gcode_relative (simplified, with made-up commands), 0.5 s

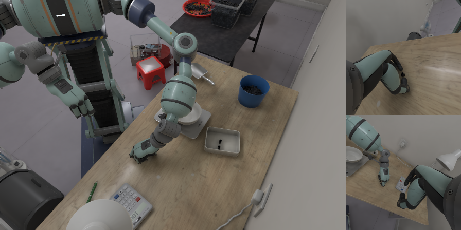R 518 51 283, 0 0 -100, 76 65 0, 14, tips 17 26 106, 17 68 108, 6 43 74, -10 40 66. L 569 209 -4, 0 0 -100, -2 100 0, 14, tips 17 -26 106, 17 -67 108, 6 -43 74, -10 -40 66. Camera 1041 231 866, -60 13 -79, 22 97 -1

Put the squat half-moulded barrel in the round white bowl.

T1 G91 G1 X0.1 Y-0.7 Z0.0
T2 G91 G1 X-0.5 Y1.2 Z-0.1 A0.0 B0.0 C0.0 S6.6
T2 M100 (thumb) -0.2 -4.8 0.4
T2 M100 (index) 0.5 5.5 -0.4
